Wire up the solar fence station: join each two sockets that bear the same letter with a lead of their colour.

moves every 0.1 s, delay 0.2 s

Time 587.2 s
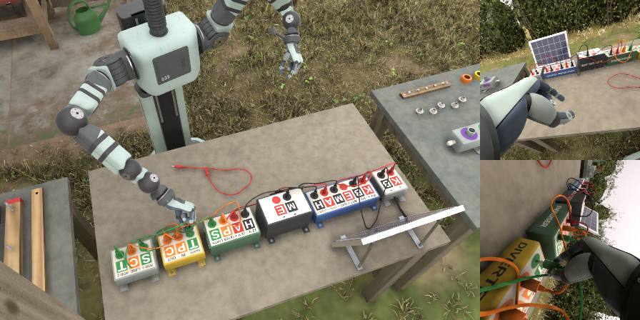C554 R455786382514573433599494515004t511526605i513549606m506538552r491536547e371712435 L543747529459584465436500577014t513479604i513442605m505463562r492466556e508662559

R498504500501500498500t504523492i504478491
R498505501501500498500t505525490i505476489
R498506501t505527489i506473487
R498508501t505528488i505472486
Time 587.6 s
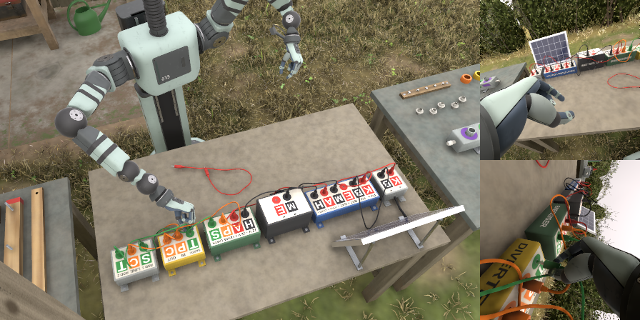C554 R454787382517573433598490515004t510528605i513550606m506538552r491536547e370713434 L543747529459584465436500577014t513479604i513442605m505463562r492466556e508662559

R499507500i506472486
R499505500
R498502501
R498500500
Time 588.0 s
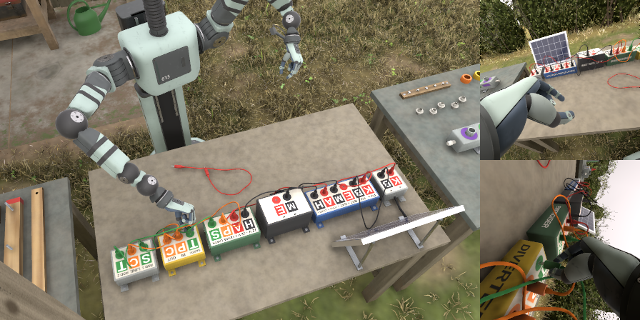C554 R455788382518573434598489515003t509528605i513550606m506538552r491536547e370715434 L543747529459584465436500577014t513479604i513442605m505463562r492466556e508662559

hold
R498500500
hold
hold
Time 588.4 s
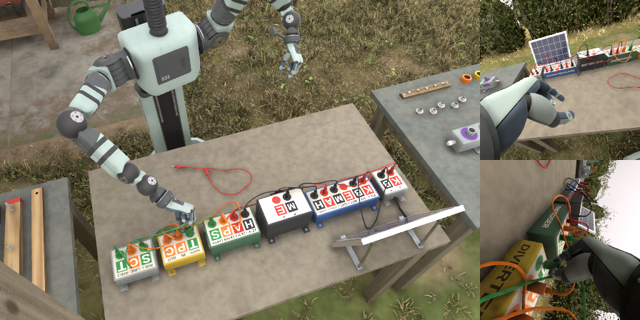C554 R454788382518573434598490515003t510528605i513550606m506538552r491536547e370714434 L543747529459584465436500577014t513479604i513442605m505463562r492466556e508662559

R499499500t506527488
Rt505520492i504480491m500500502r500500501
Rt503506498i501495497m500499506r500498505
R499498501499500501500t502496500i500505499r500498507
R500496501499500506500t502494500i500506499m499499507r500500505
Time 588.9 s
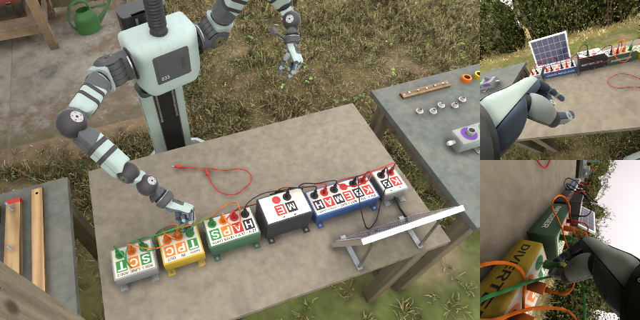C554 R454788382517573434598490515004t511528605i513550606m506538553r491536548e370714434 L543747529459584465436500577014t513479604i513442605m505463562r492466556e508662559

R501493500498500511500t502494500i500506500r500500504
R501491500497500514500t501497500
R501492500497500514500i499501500m500500502e518485502
R501493500498500514500e520487502
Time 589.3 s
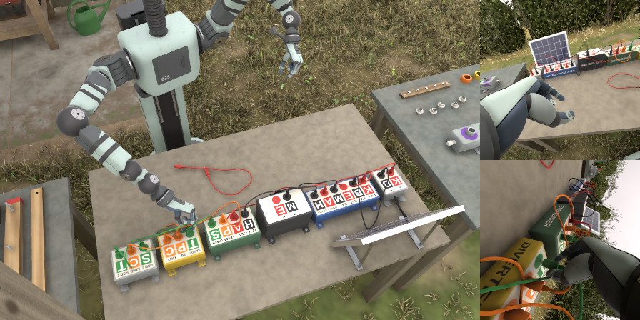C554 R454786381509573432599501515012t513522605i513556605m505536561r491534555e375709435 L543747529459584465436500577014t513479604i513442605m505463562r492466556e508662559

R500493499498500513500i500499500e521487503
R499495499499500509500e515492502
R499498501
hold
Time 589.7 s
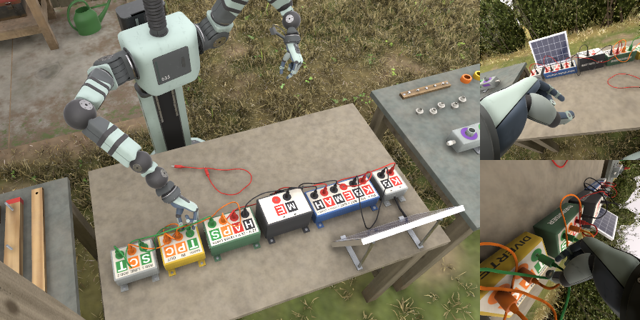C554 R454783381495571430597521514012t513522605i513557605m505536562r491534555e382703436 L543747529459584465436500577014t513479604i513442605m505463562r492466556e508662559

hold
hold
hold
R500500500t500504500i500496500
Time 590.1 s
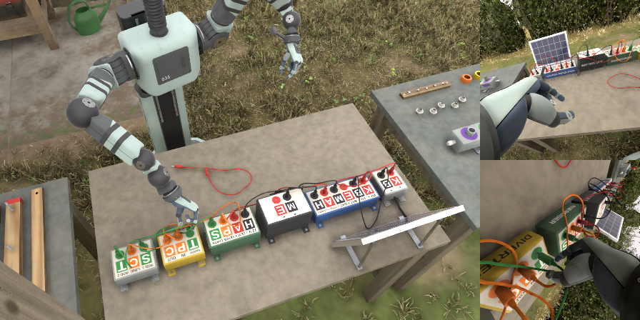C554 R454783381494572430596522514012t513522605i513557605m505536563r491534555e382703436 L543747529459584465436500577014t513479604i513442605m505463562r492466556e508662559

R501500500t500505500i500495500
Rt500505500i500495500
Rt499505500i500494500
Rt499505500i500494500
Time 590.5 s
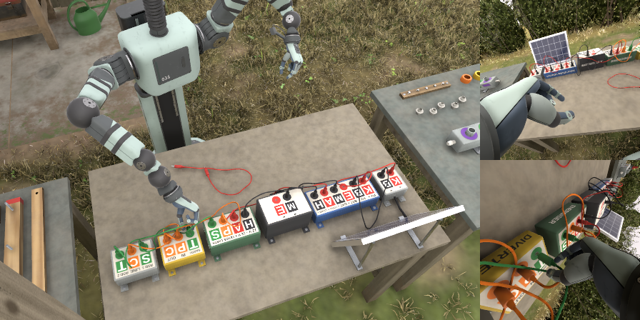C554 R455783381494572430596522514006t513526605i513552606m505536563r491534555e382703436 L543747529459584465436500577014t513479604i513442605m505463562r492466556e508662559

Rt500505500i501494500
Rt500505500i500500499
Rt501501500i501496499
Rt501508497i502489497m500500499r500500499
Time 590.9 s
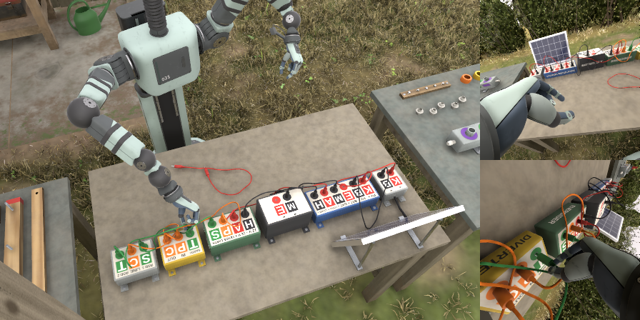C554 R455783381494572430596522514000t512530605i513549606m505536563r491534555e382703436 L543747529459584465436500577014t513479604i513442605m505463562r492466556e508662559

Rt502514494i503483494m500500497r500500497
R498504501t502517493i504481492
R497508501i503482492m500500497
R496511502m500500497r500500498
